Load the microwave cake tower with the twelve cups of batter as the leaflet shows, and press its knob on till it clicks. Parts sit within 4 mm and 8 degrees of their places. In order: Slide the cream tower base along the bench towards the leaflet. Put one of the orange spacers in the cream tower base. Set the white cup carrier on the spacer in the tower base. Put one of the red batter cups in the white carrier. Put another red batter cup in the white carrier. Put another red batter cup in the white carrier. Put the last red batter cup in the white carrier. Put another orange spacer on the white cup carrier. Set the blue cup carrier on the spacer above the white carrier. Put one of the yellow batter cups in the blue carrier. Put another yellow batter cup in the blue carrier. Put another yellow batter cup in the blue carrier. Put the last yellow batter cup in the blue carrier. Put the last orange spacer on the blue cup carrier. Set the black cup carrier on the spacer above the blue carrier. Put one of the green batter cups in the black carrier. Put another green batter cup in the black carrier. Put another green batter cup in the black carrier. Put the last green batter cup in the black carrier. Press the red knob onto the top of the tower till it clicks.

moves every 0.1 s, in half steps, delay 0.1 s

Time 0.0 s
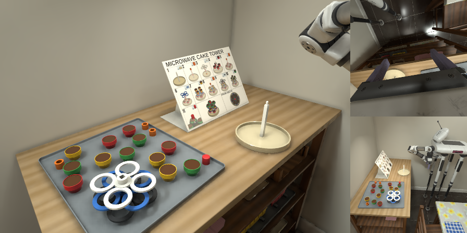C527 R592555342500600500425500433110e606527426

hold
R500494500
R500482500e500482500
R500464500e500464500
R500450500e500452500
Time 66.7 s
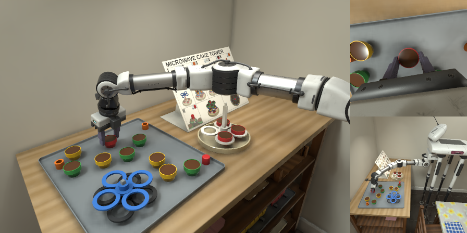C527 R435611425480597517563500577051e537554417

R563442506500532500500
R585448510498544500500
R597460513498550500500
R603474513498554500500e572484557
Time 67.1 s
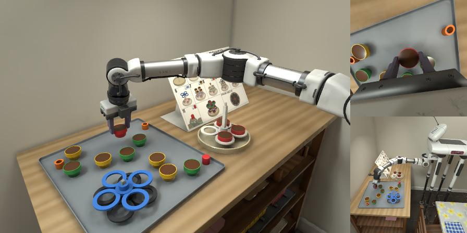C527 R448601427484597521580500560051e545548425

R605482511500554500500
R605488511500554498500
R605490511500554498500
R605494511498556498500
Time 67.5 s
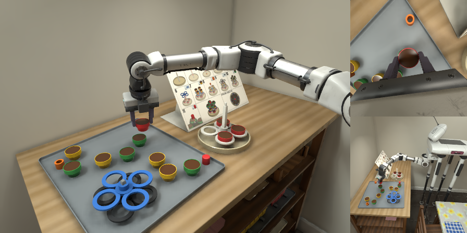C527 R469597429493596525596500527051e560544436

R605498511498556500500
R605498511498554500500
R605498509500554498500
R605498509500554498500e570480521
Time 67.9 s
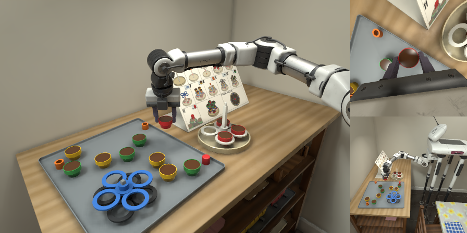C527 R490597432502597526599501490051e574543443

R605500509500554498500e575466517
R607502509498554500500e579472515
R605504509498554500500e581482512
R599504507498552498500e577468505
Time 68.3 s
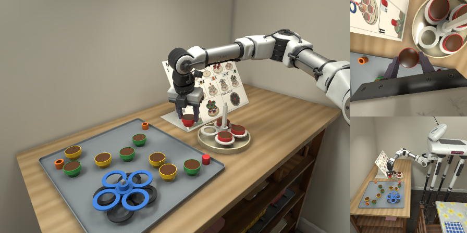C527 R512597433511597523589501454051e589538447

R589506506500548498500e568462499
R566508503500534498500e552474498
R540510503500520500500e536494502
R518508503498510500500
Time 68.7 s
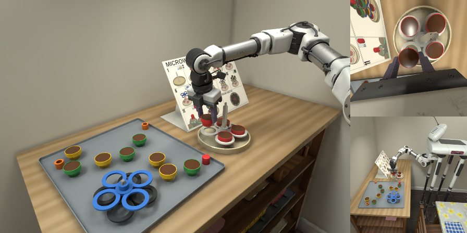C527 R528598435518597519572500431051e603532448

R508504501
R504500500500502500500
hold
R500500500
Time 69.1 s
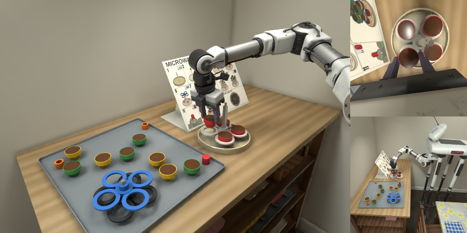C527 R529599435518597518570500428051e605533448

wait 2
R498510498
R498520498
R498528498
R500528498
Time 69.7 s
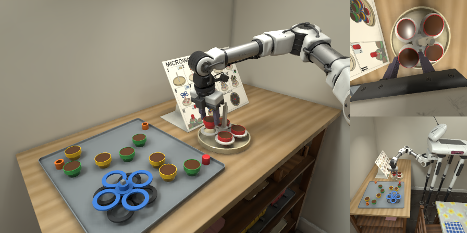C527 R529601435518597518570500428051e605533448

R500528500
R500528500
R500522500
R500516500500500500510
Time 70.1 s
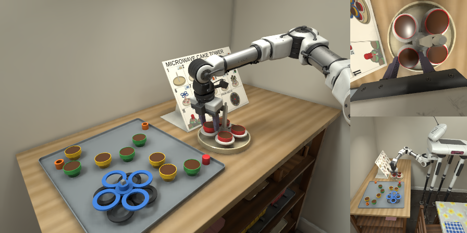C527 R529607435518597518570500428051e604536449

hold
hold
hold
hold
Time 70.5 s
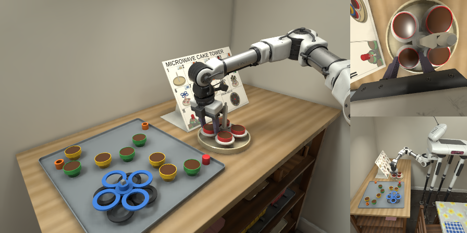C527 R529609435518597518570500428055e604537449

hold
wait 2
R500488500
R496474500
R486448505502496498500
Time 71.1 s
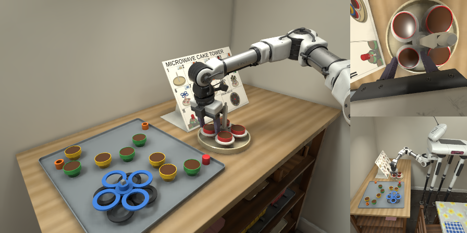C527 R529608435518597518570500428061e604537449

R473432510504492496500
R447430518507486491500
R426444527511478489481
R408466534515472487500
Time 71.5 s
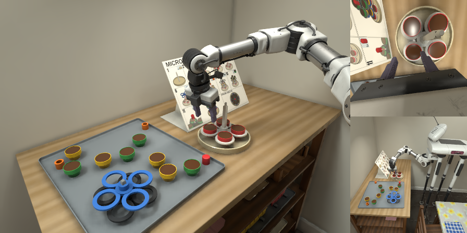C527 R523596437520596521573500432061e598530447

R402486537517472489500
R398502537517470489500
R396512537517470491500
R396518537519470491500
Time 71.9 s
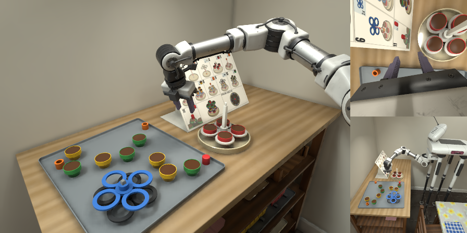C527 R504592443522591535585499447042e578528442

R396522537520470493500
R396524537520470495500
R398524537520470495500
R404526535520472497500
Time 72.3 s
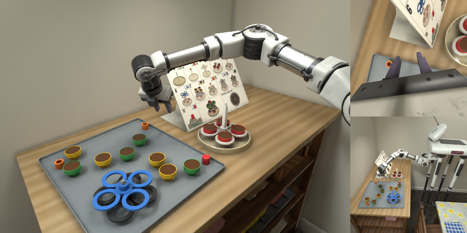C527 R483596451519584550594499466042e560532434

R416526530518474497500
R441524520512482499500
R467516512508488499500
R486512507
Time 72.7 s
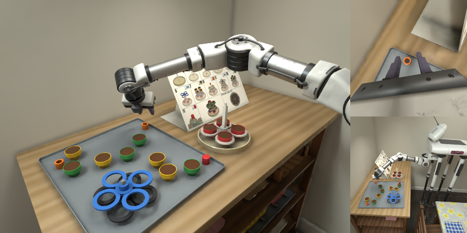C527 R466600456512578562598499481042e548538426

R494506504
R496504502
hold
hold
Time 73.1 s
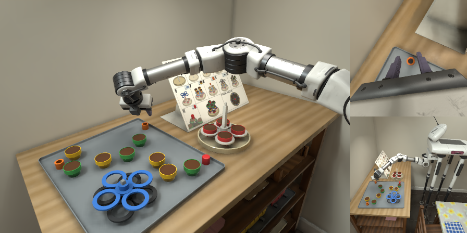C527 R464602457511577563599500484042e546540425

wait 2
R500514500
R500528500
R500542500
R500544500
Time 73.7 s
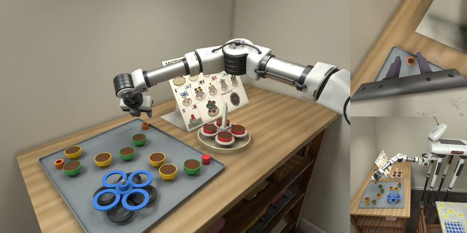C527 R464605457511577563599500484042e546541425

R500540500
R500532500502500500479
R500520500
R500508500
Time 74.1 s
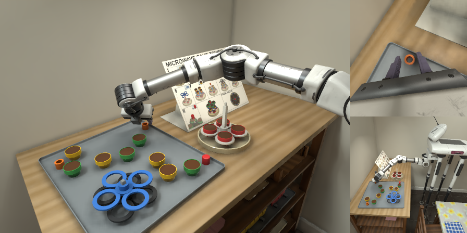C527 R464613458511577563599500484042e545545425

hold
hold
R500502500
hold
R500502500500500500494
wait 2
R500488500498498500500
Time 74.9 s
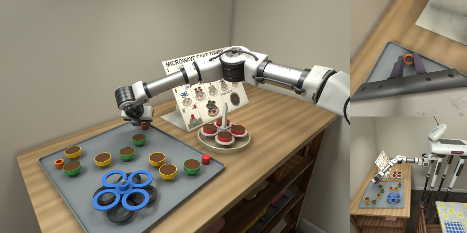C527 R464613457511576564599500484026e545546425

R504470500498496500500
R514440499500490502500
R528418492500482502500
R545410489500470500500
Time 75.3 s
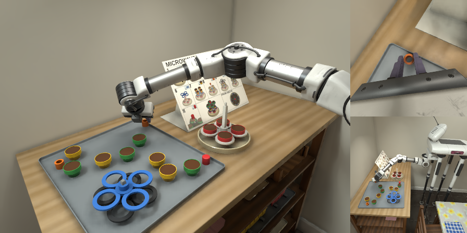C527 R465608457508577564599500487026e548542427

R561414484498460498500
R573428481498452498500e624440554
R577438479498448500500e636472557
R577448477500448500500e638502555
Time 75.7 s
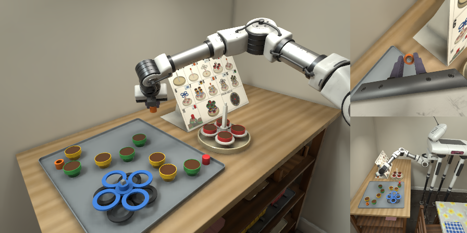C527 R476591454491577564599500513026e567527436

R577452477500448500500e637502541
R577460477500448500500e638494527
R579464477500448500500
R578468475500446500500
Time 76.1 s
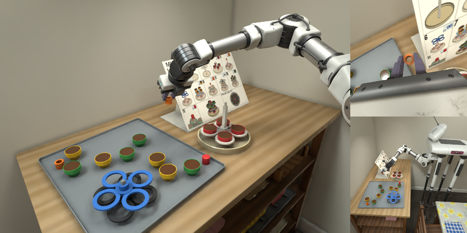C527 R492581449469576556588500548026e595525445

R578470473500446500500
R580472472498446500500
R580472472498448500500
R580476474500448500500
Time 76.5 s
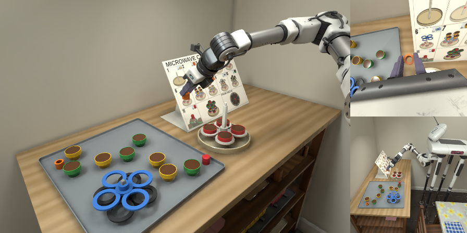C527 R508575444451576542564500577026e624525444

R580478472500446500500
R582480472500446500500
R582484472498448500500e603570459
R578492473498450500500e588580462
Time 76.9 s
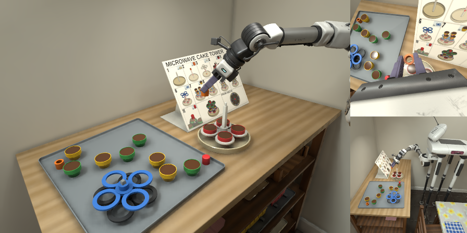C527 R525571438439577521532500595026e650533437

R570502475500454500500e570580465
R549510483500466500500
R527518490500482500500
R512514497498492500500
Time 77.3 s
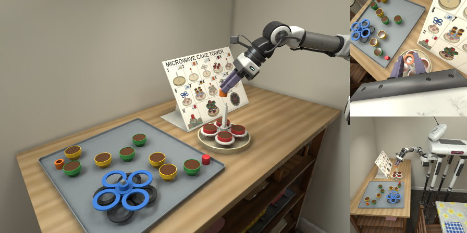C527 R539570433435576502502499600026e664548430

R506510500
R502504500500498498500
hold
R500500500
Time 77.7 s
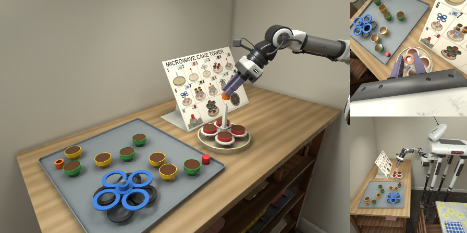C527 R540573433436576499499500600026e666550429

hold
hold
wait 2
R500510500
R500520500
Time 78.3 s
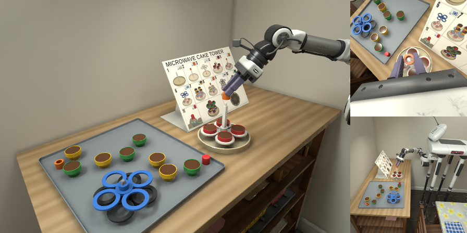C527 R540573433436577499498500600026e666550429

R500524500
R500522500
R500520500
R500520500
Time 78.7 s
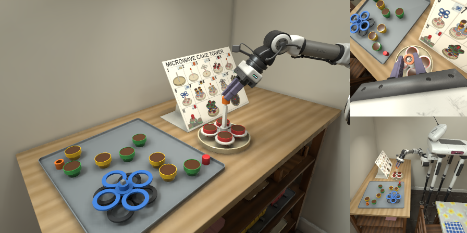C527 R540577433436577499498500600026e666552429

R500522500
R500528500
R500540498
R500552498
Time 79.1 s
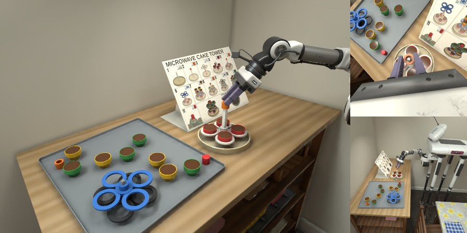C527 R540582433436577499498500600026e666555429

R500560500
R500560500
R500556500
R502552500
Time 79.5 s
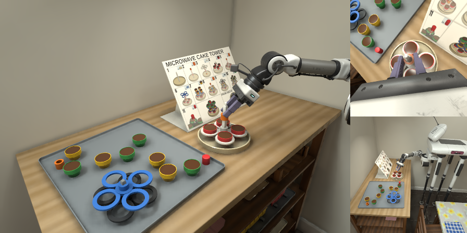C527 R540594433436577499498500600026e667560428

R502538500
R500524498500500500511
hold
R500504500
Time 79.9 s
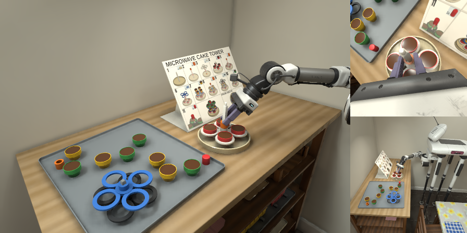C527 R540601433436577499498500600026e668565427

hold
hold
hold
R498486500
R492470501
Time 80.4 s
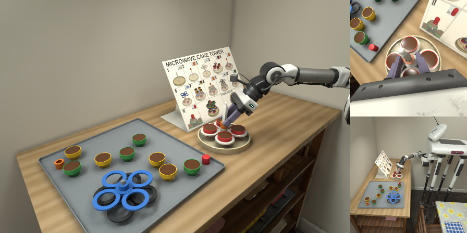C527 R540601433436577499498500600037e668565427

R470452498
R444442496500498500505
R415450494500496500500
R397466495500496500500
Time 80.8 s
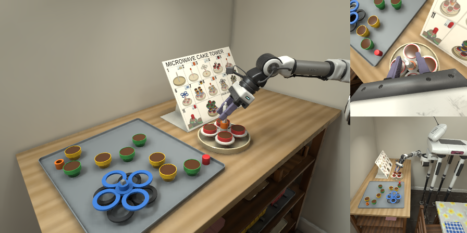C527 R535593432436577499498500600037e662559432

R387484494500496502500
R383492492500496502500
R385500490500496500500
R385504488500496500500
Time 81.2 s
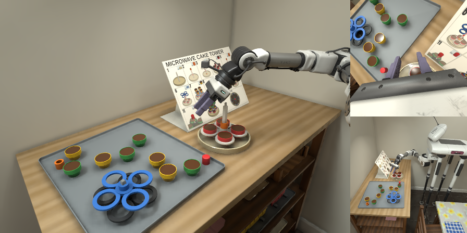C527 R513588431436577496495500600042e639554445

R386508478500496502500
R389510466500496502500
R398510451502496502500
R407510436502494500500
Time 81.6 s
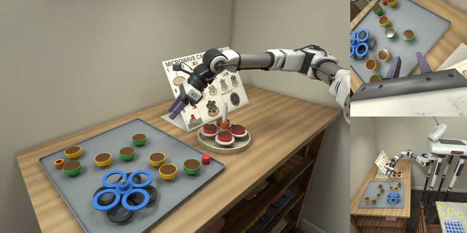C527 R490589426436577494492501600042e615552450

R420510419500494500500
R432508409500496500500
R447508399500496502500
R458506393500496502500
